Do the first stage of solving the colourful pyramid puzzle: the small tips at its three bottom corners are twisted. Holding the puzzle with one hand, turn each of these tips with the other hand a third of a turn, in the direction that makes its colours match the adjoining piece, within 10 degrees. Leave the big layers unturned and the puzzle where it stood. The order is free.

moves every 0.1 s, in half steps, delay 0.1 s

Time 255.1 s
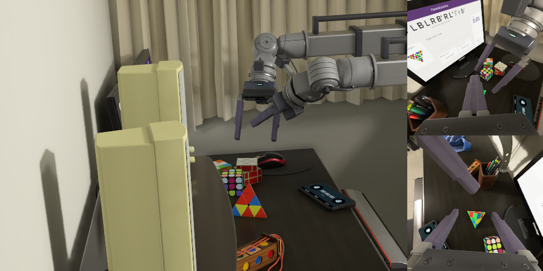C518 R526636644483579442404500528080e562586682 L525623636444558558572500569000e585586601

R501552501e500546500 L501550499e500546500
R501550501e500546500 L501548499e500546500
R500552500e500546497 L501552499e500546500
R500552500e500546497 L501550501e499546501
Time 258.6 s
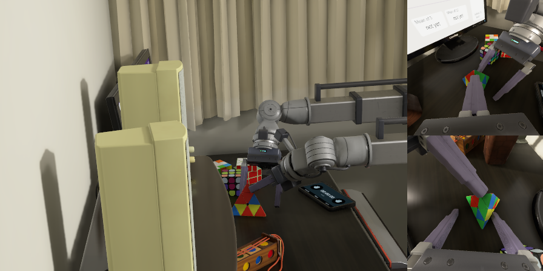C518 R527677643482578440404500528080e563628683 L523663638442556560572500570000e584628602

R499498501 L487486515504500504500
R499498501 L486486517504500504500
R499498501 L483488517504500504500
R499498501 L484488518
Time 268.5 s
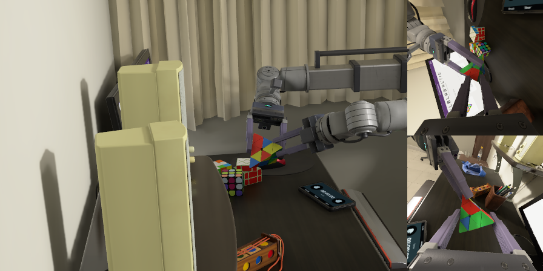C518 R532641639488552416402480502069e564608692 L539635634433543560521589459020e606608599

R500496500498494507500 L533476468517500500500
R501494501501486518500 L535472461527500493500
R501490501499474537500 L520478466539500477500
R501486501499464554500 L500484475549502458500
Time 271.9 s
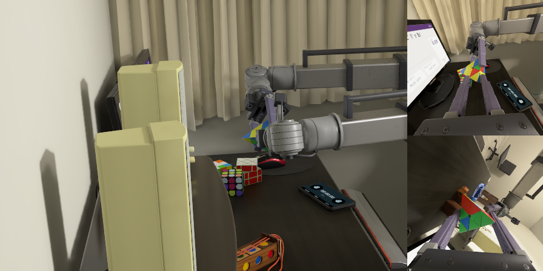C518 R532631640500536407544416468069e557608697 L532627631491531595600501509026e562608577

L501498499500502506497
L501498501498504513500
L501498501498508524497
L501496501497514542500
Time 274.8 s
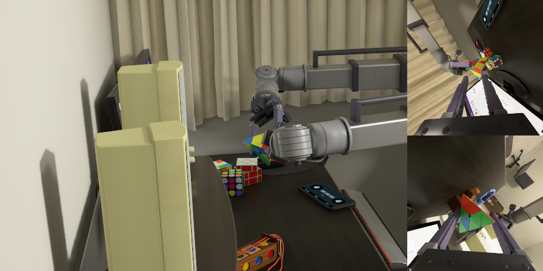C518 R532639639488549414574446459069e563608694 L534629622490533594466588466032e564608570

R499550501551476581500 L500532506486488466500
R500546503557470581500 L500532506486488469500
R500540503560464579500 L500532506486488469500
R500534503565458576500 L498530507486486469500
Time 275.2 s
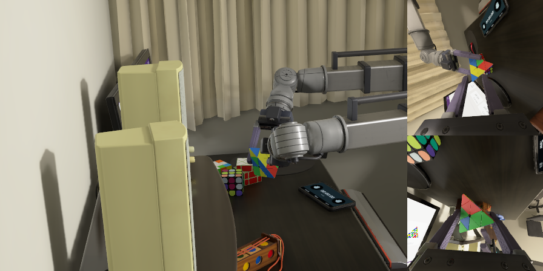C518 R531649640469565431594510467069e575608686 L534635624492544590490589456032e563608573

R499528504570454572500 L498530507486486472500
R500522503566454562500 L500530511485488476500
R500514503554460547500 L498532518483490480500
R500506503538472530500 L498532527482492487500
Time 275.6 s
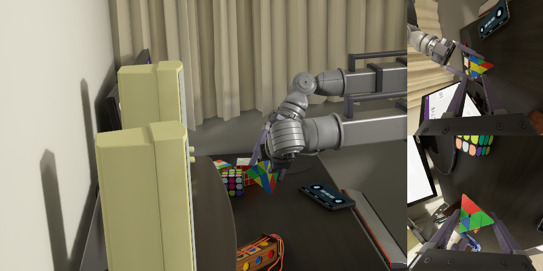C518 R531655640453575453578560518069e585608674 L533643626493555583514583446032e562608579

R500502503520486514500 L498532533482496493500
R501500501507496504500 L498526530483498497500
L498518521489500500500
L500510511494500500500
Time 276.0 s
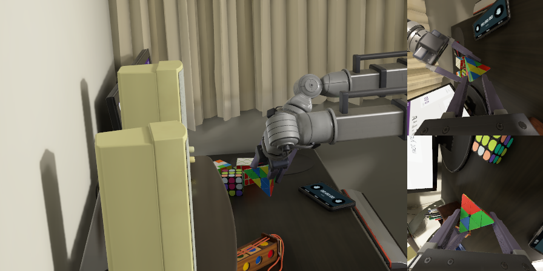C518 R531656641451576457572563529069e586608672 L532648632494564576517576437032e561608588

L501502504497500500500
L501500501
hold
hold
L500498500500500500497
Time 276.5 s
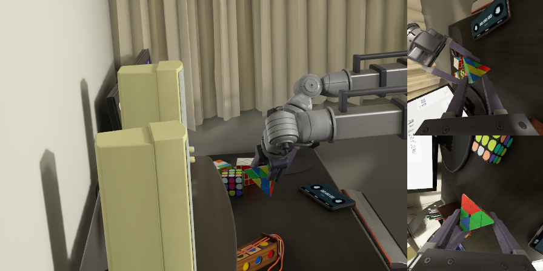C518 R531656641451576457572563528069e586608672 L533649632494565575517575436032e561608589

L499498501
hold
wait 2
L500498503
L500498503501500499500
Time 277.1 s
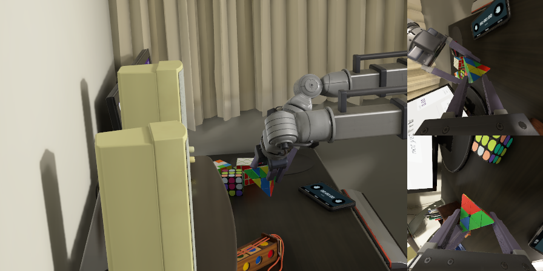C518 R531656641451576457572563528069e586608672 L532649633494565575518575436031e561608589

L500498500501498496497
L501498499502492490500
L503498500502484482497
L503498500503470466500
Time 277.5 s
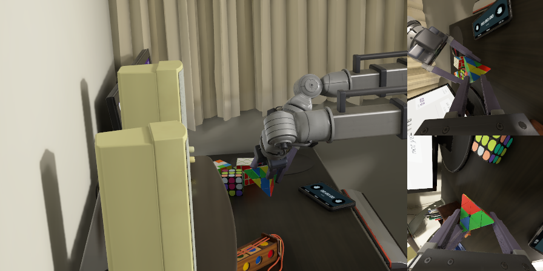C518 R531656640451576457572563528069e586608672 L532649633494565575522575437026e561608589

L501498501504458449497
L503498503505446434500
L503496503507438424497
R503496497499498501500 L503496503507432418500
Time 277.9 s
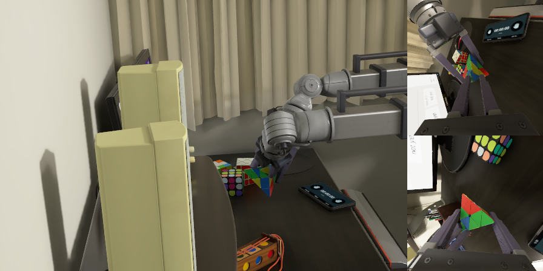C518 R531656641451576457573563528069e586608672 L532649633495565575561562450021e560608589

L501496504507430418500
L501496504507430418500
L500496506507430418500
R501498499 L499496504507430418500
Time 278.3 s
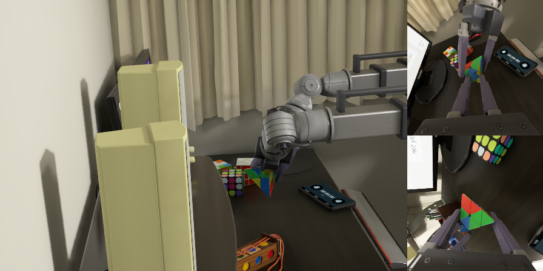C518 R531656641451576457572563529069e586608672 L533649633496565576599514493020e560608589

L499496504507432421500
L499496504504444435500
L499498504503462455500
L499498501502478476500
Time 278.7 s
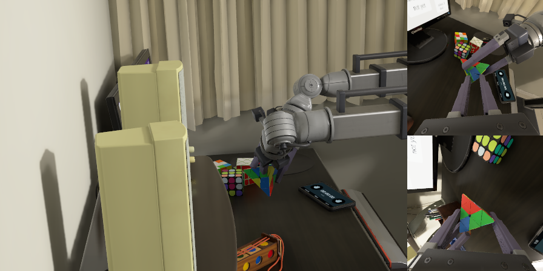C518 R531656641451576457572563529069e586608672 L533648633496564577585461536020e560608589

L499498501
hold
hold
L500494497501500501540
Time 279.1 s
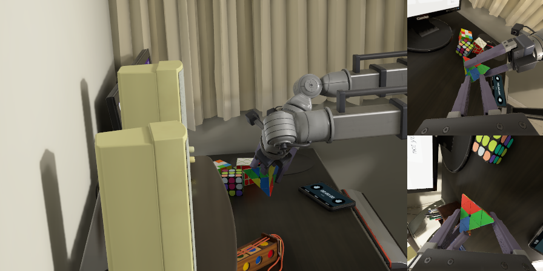C518 R531656641451576457572563529069e586608672 L533648633496564577576452544020e560608589

R503498497500502500500 L500490492506500503540
R501498499496508496500 L500480480510500502540
R500500500489518489500 L502474470516500502540
R496502501478536477500 L508468465516500502540
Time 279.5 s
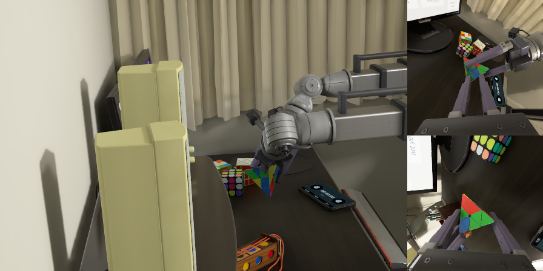C518 R531656640451576457576561522069e586608672 L533645630495558581576450541025e560608584

R493504501469552466500 L512468463517500503540
R492506500462566458500 L516466465516500502540
R492508500458574454500 L519470468516500502537
R492508500457578453500 L520476478511502500500
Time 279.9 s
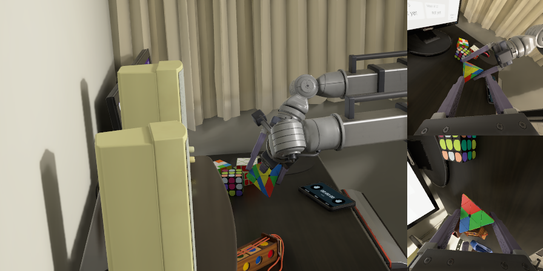C518 R529657640453578458589542480069e584608671 L535639623495550586577447536056e562608576

R492506500457580453500 L520484486508502500500
R492506500458582454500 L517490495
R492506500458582454500 L514496497
R492506500460582453500 L510498499
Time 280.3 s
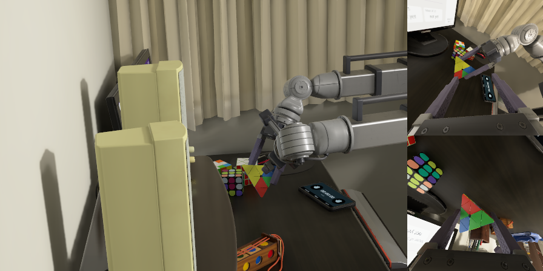C518 R527659640457581460568500426069e580608670 L539637621495546589577446532080e566608572

R492506500461582454500 L506498500
R492506500462584456500
R492506500462584456500
R492506500462586456500
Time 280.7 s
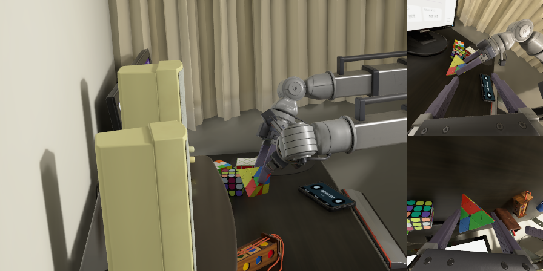C518 R525660640460583462510463408069e576608669 L540637620495546589577445532080e567608572

R493506501462586456500
R493504501465586458500
R492504500465586458500
R492504500469580463500
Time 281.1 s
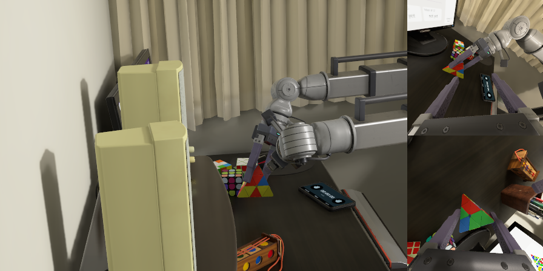C518 R523662640464586464438449440069e571608668 L540637620495546589577445532080e567608572

R493504498474570467500
R497502500481552474500
R497500500488532484500
R499500501493516493500
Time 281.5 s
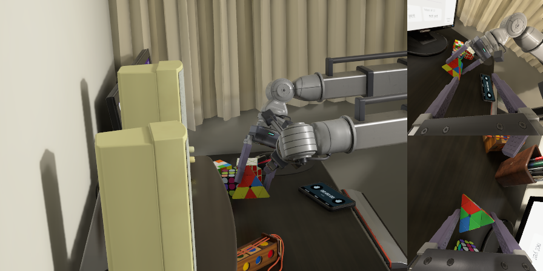C518 R522663640467587465413457476069e568608667 L540637620495546589577445532080e567608572

hold
R501498501500502500500
hold
hold
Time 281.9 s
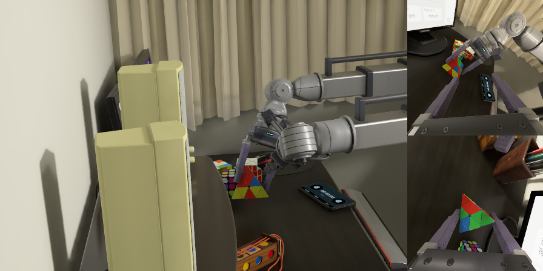C518 R522663640466588465412458479069e568608667 L540637620495546589577445532080e567608572

R500502500e501506501 L501504501e503506500
R500516500e501520501 L501516501e503520500
R500532500e500534500 L501534501e503534500
R503544500e500544500 L500544500e501544501
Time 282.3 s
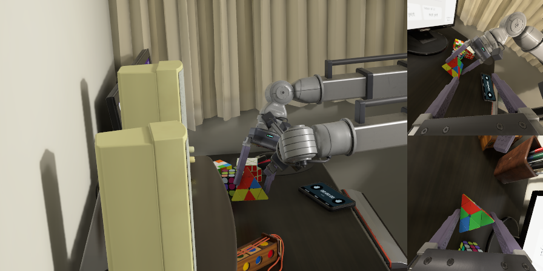C518 R522665640466588465412458479069e568609667 L540639621495546589577445532080e567609572

R503544500e501548501 L500544500e501548499
R501534501e501538501 L500534500e501538499
R500516500e499520501 L503516500e503520500
hold
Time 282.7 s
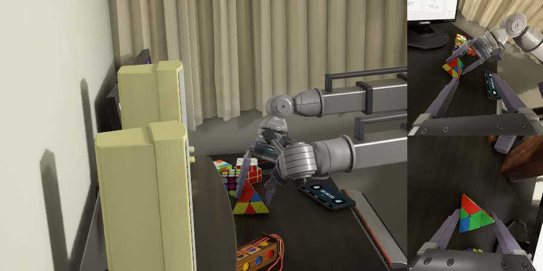C518 R522673640466587465412458479069e568618667 L540648621495546589577445532080e567618572

hold
L500498500
hold
hold
R501498501500500500514
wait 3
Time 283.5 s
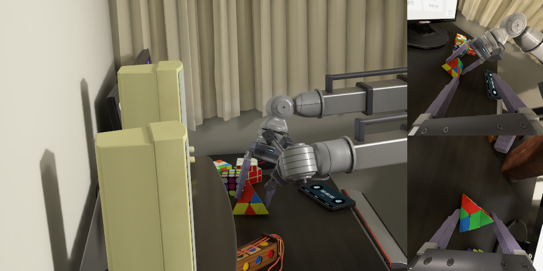C518 R522673640466587465412457479069e568619667 L540648620495546589577445532080e567619572

hold
hold
hold
hold
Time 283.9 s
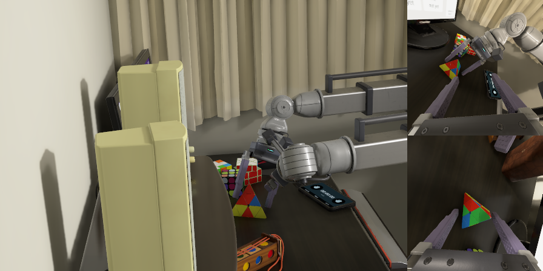C518 R522674640466587465412458479080e568619667 L540648620495546589577445532080e567619572

R500496500 L501496501
R500484500e500488500 L501484501e501488501
R500468500e500470500 L500468500e500470500
R503452500e501458501 L500452500e501458499
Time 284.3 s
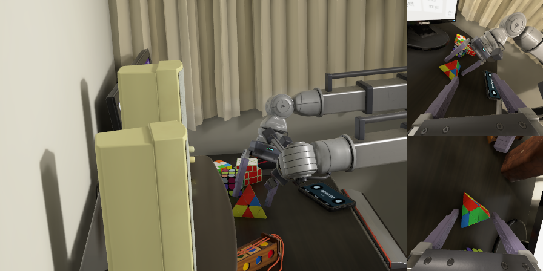C518 R522671640466587465412458479080e568616667 L540645621495546589577445532080e567616572

R503442500e506454506 L501442501e501454496
R501436501e507452507 L501436501e501452496
R500438500e503454506 L501440501e503454497
R500442500e500454503 L500446500e501454499
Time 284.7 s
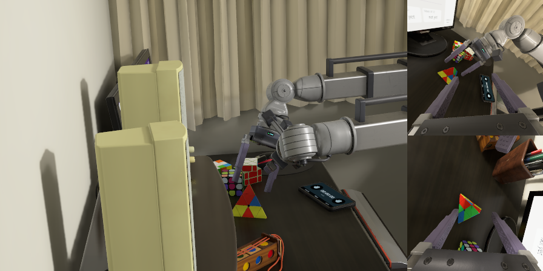C518 R522661640465586464412456480080e569608667 L540635621495544590577445531080e567608571

R500444500e499454501 L500446500e501454499
R501444501e500454500 L501446501e501454499
R501450501e497454497 L501454501e503454503
R501464501e493462496 L501468501e501462504
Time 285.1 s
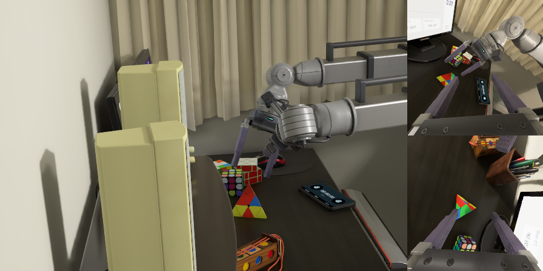C518 R522652640465587464412456480080e569598667 L540625620495544589577445531080e567598571

R500484500
hold
hold
hold
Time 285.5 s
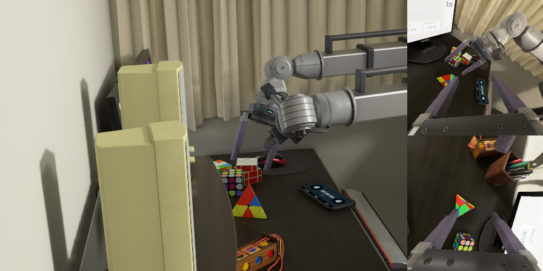C518 R522649640466588465412458479080e568594667 L540623621495546589577445532080e567594572

hold
hold
hold
hold
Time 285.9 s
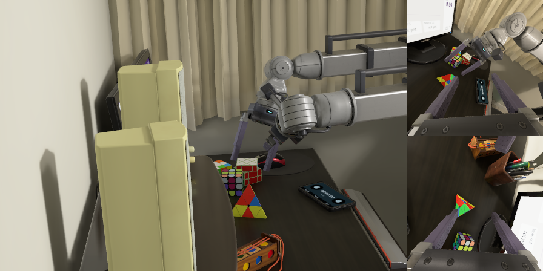C518 R522649640466587465412458479080e568594667 L540623621495546589577445532080e567594572

hold
hold
hold
hold
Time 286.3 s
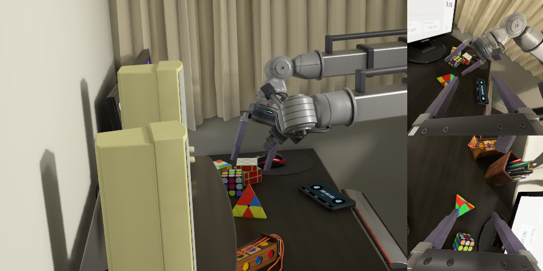C518 R522649640466587465412458479080e568594667 L540623621495546589577445532080e567594572

done
